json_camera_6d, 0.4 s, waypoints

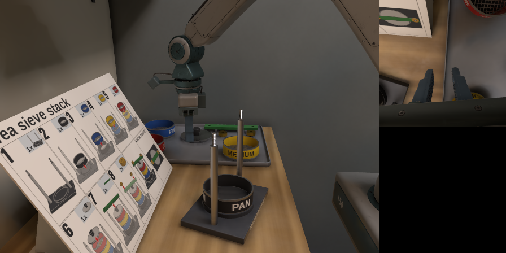R -1 23 829, 3 94 34, 0 -34 94, 28. Base. Camera 397, -3 -94 -34
{"arm": {"position": [-0.001, 0.023, 0.829], "rotation": [-1.000, 0.031, 0.006, -0.005, -0.343, 0.939], "gripper": 0.028}, "base": [0.000, 0.000, 0.000]}

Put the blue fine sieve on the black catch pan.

{"arm": {"position": [-0.014, 0.003, 0.892], "rotation": [-0.953, -0.077, 0.294, 0.302, -0.334, 0.893], "gripper": 0.028}, "base": [0.000, 0.000, 0.000]}
